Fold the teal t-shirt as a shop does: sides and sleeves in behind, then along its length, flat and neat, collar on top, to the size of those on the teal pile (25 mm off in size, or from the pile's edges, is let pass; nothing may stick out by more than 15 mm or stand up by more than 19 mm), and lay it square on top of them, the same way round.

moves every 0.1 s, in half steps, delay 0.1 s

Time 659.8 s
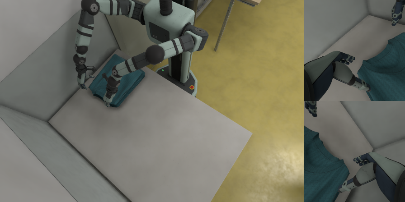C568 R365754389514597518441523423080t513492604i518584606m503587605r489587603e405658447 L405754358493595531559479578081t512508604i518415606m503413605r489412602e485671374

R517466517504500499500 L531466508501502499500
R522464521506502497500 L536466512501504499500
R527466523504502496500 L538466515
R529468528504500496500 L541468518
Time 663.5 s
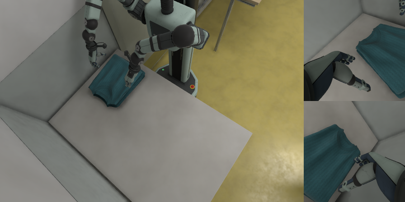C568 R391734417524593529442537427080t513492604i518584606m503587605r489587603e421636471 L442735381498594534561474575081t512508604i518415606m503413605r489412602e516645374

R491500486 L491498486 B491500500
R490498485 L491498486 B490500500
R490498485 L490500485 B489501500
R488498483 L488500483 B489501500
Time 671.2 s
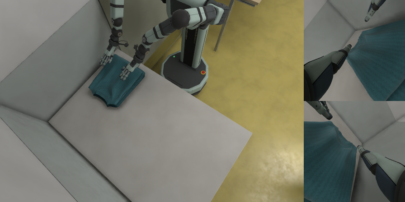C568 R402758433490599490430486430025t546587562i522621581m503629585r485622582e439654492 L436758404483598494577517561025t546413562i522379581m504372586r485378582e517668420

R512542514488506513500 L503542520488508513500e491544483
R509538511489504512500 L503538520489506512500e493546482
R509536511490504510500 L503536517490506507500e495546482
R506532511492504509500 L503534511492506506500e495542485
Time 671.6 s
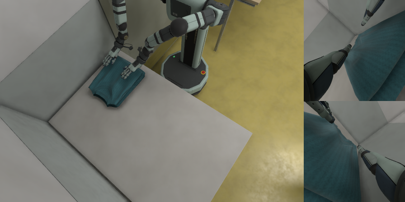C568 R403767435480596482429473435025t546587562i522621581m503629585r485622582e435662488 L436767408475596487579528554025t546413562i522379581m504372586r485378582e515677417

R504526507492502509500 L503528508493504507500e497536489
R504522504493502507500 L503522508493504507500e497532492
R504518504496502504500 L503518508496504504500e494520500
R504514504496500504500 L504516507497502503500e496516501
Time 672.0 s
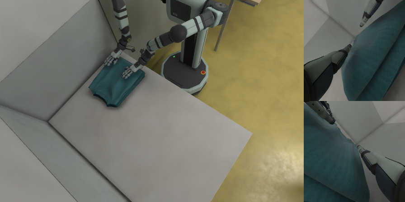C568 R404773437474594477430466438025t546587562i522621581m503629585r485622582e433669485 L436773410470594482579535550025t546413562i522379581m504372586r485378582e515685414

R504512504496500504500 L503512506497502503500e500520494
R503508503 L503508503497502503500
hold
hold
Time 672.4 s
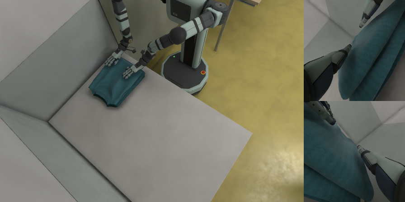C568 R404776437472593475430463439025t546587562i522621581m503629585r485622582e432672484 L436776410468593481579537548025t546413562i522379581m504372586r485378582e514688414

hold
R503504503 L504504501
R504514501 L504512501
R503520500 L503518500
R503522500 L501522501
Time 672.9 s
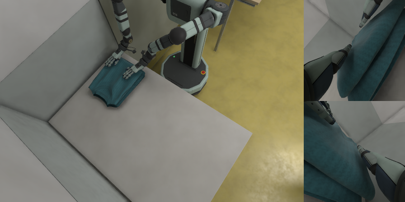C568 R404777437472593475430463439025t546587562i522621581m503629585r485622582e432674483 L436777411468593481579537548025t546413562i522379581m504372586r485378582e514689414

R503522503 L503522503
R501520501 L504520501
R504522501 L504522501
R504522501 L503522500
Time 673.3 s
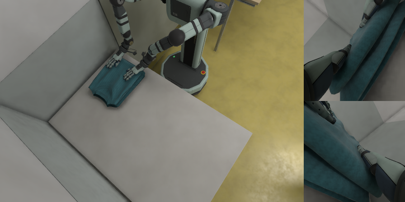C568 R404782437472593475430463439025t546587562i522621581m503629585r485622582e431678481 L436782411468593481579537548025t546413562i522379581m504372586r485378582e513693414

R503522500 L504522501
R503522503 L503522503t501500501i500499499
R503524503t501500500 L504518501
R503522503i500499501m501499502 L504518501i500501500
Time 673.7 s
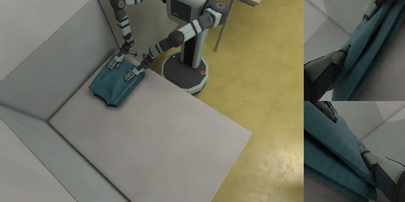C568 R404787437472593475431462439025t546587562i522621580m503630584r485623581e431683479 L436786411467592480579539548026t546412562i522378579m504370584r485377581e512696415

R503518503m501497503r500497503 L504518501t501501501m500502503r500502502
R503518503t500499501i500497503m501496505 L504520501i500503502
R503518503t500499502i500496504r499496505 Lt502502502i500504504m500503504r500503503
R503516503506500497500i500496505m501495506r499495506 Li500505505m500504505r500504504
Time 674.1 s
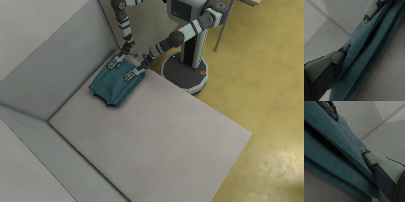C568 R404788437470592473431460440026t547588561i522623579m503631582r486624579e431685479 L436787411466592480578540548026t546412561i523377578m504369583r485376579e512697416

R501514504i500496505 L504514501t502502503i500505505m500505506r500504505
R501514504t500499502i500495505m501494506r499494506 Li500504505r500504505
Rt500499502i500495505m501494506r499494506 L506514503t501502503i500504505m499505506r500504505
R504514504t500499502i500495505m502494506r499494506 Lt502503503i500504506m499505506r500504505
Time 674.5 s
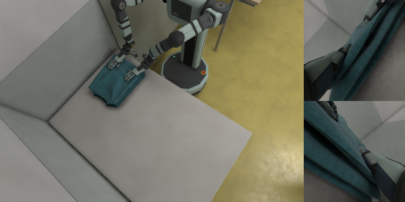C568 R404788437470591473431459440026t547588562i522622580m503630584r485623580e431685479 L436787411465592480578540548026t547412562i522379579m504370584r485377580e512697416

R504514504506500494500t501498502m502494506r499494506 Lt501502503i500505506m499505506r500504505
R503514506t502498502i501496505m502494507r500494507 L506514503m499505506
R503512506t500499502i501496506 L506514503m499505506r500504505
Li500504505m499505505r500504504
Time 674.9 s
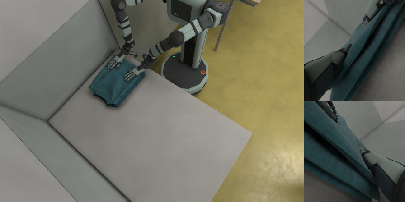C568 R404788437469591473431459440026t548587563i523621580m504629584r485622581e431685479 L436786411465591479578540548025t547413563i522380581m504370585r485378582e512697415

L506514503m499503503
Rt499500500r499495506
Lt502501501m500503503
R504514504t499500500i500497503r498495506 L506514503
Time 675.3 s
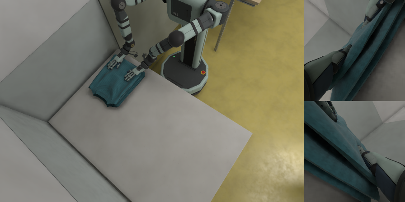C568 R404787437469591473431459440025t547587563i523620582m504629585r486622582e431685479 L436786411465591479578541548025t546413563i522380582m504371586r485379582e512697415

Rt499500500r498495505 Lm500503502
Lm500503502
Ri500496503r498495505 Lt501501500i501503503m500503501
Ri500496502r499494505 Lm499502500r500502502
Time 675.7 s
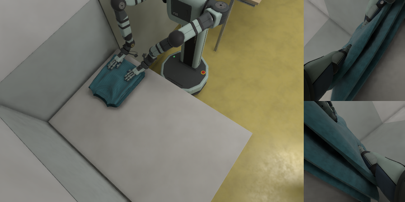C568 R404787437469591473431459440024t546587563i523619583m504628586r485621583e431685479 L436786411465591479578540548025t547413563i522380582m504372587r485379583e512697415

Rr499494505 Lm499500498
Ri500498500r498497501 Lm500502500
Ri500499499m501496504r499495503 Lm500504502
Ri500498501r498496501 Lm500504504
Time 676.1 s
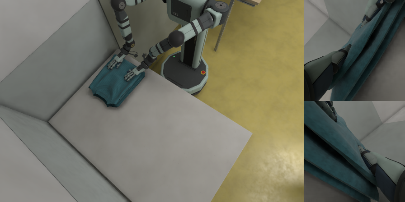C568 R404787437469591473432459440024t546587563i522619582m504628587r485621583e431685479 L436786411466592480578540548025t547413562i523379581m503371584r485378581e512697415

Rm501496505r498496502 Lm500502502
Rr499495504 Lm500502503
Ri500498503 Lm500502504
R504510504 L506510503
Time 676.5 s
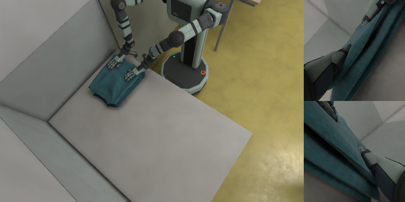C568 R404787437470591474431460440025t546587562i522620580m504630585r485621580e431685479 L436786411466592480578540548025t547413562i523379581m503372584r485378581e512697415

R504506504i500497504m501496504 L504508501m500504505e507506493
R504502504t500500499i500497505r499496506 L504504501m500503504e508506489
R503498503506500494500m500495504r499496506 L504498501i500503503e508502489
R503492503i500498503m500495505r499495506 L504494501503500494500e505498491
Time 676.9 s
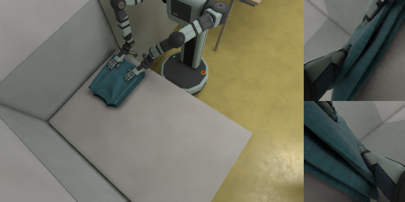C568 R404787437470592474431460439024t546587562i522620582m504629586r485621581e431684479 L436786411466592480578539548025t547413562i523380582m504372586r485379582e513697414

R503486503503500494500t499500500i500499501m500496504r499497504 L504488501503500494500t500500501m500501502e507492493
R503480503503500494500t498500501r499499502 L501484501
R503476503504500496500t500500501i500501499m500499501r499500500 L503480500501502496500i500501501r499501501
R501476501503500497500t501500501i500502498m500501499r500501499 L503478500t499499500m500499499r500499499
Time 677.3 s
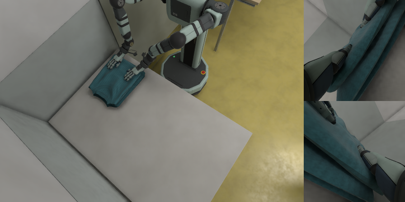C568 R404784437473593476430464439022t545587562i522618584m504625589r484619586e431679481 L436783411469593481580537548024t547413563i523382584m504373588r485380584e514695412

R501478501m500503497r501502497 L503480500501500499500i500498498m500498498r500498498
R501480501501500499500m500504496r501503497 L503484500
R501484499 L503486500t501500499i500498498m500499498
R501488499501500499500 L501490501501500499500t500500499m500498498
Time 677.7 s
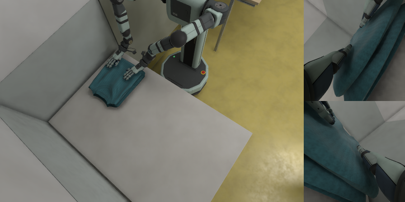C568 R404780438475594477429466438024t546587563i522620582m504628587r485620583e431675483 L436779411470594482580535548024t546413563i523381583m504371586r485379583e515692412

R503492500 L503494500i500499499
L503496500m500499498
Lm500498498
hold
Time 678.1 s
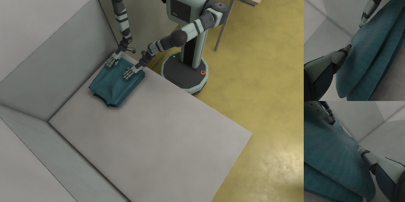C568 R404778437475594478429467438025t546587563i522620582m504629586r485622582e432673483 L436778411471594483581534548025t546413562i523379581m504372587r485379582e515691412

Lm500499498
R503496500 L501498499m500498498
R499492496500498500500 L497494494500502500500
R496488490 L493488490m500499498
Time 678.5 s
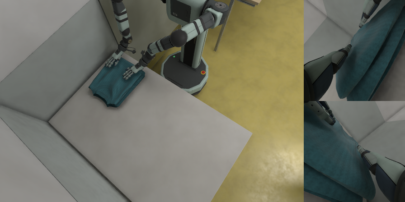C568 R404778437475594478429467438025t546587563i522620582m504629586r485622582e432673483 L436778411471594483581534548025t546413562i523379581m504371586r485379582e515691412

R493486485500496500500 L490484485500504500500m500499498
R491484480500496500500 L487484482500504500500
R487484476500496500500 L483484478500506500500m500499498
R484484473500494500500 L480486475500506500500
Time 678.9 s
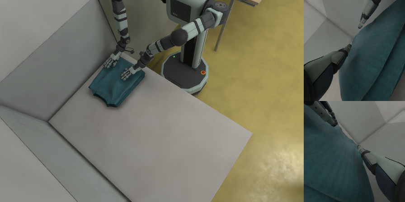C568 R402775434476594477431467436025t546587563i522620582m504629586r485622582e433671483 L433775407471594483582534546025t546413562i523379581m504372587r485379582e516689411

R481486471500494500500 L475488471500508500500
R480490466500494500500 L473492471501508499500
R479498464500494500500 L471496469500508500500
R481502465499494501500 L472502468500508503500
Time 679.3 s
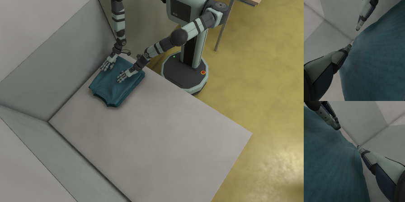C568 R397773426478595476434467433025t546587563i522620582m504629586r485622582e433671483 L427773401471594485585533541024t546413562i523379581m504373589r485379582e516689411

R482506466499494501500 L473506471500508503500
R482510472499494501500 L475510474499506501500
R487510476499496501500 L478510479499504501500
R488510480499496501500 L484510482500504503500
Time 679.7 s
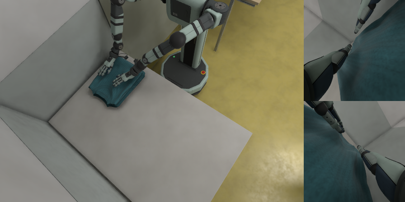C568 R392775419478594475437467430025t546587563i522620582m504629586r485622582e433675480 L420775394469594486587534536024t546413562i523379581m504373589r485379582e514695412

R493508485 L487510485500504503500
R496508487499498501500 L490508487
R498504493 L496504496500502500500
L501500499
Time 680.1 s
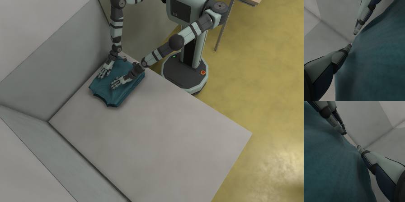C568 R390777416478594474439466429025t546587563i522620582m504629586r485622582e433679478 L417777391468594487587535534024t546413562i523379581m504373589r485379582e513701414

hold
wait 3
L504496501
hold
hold
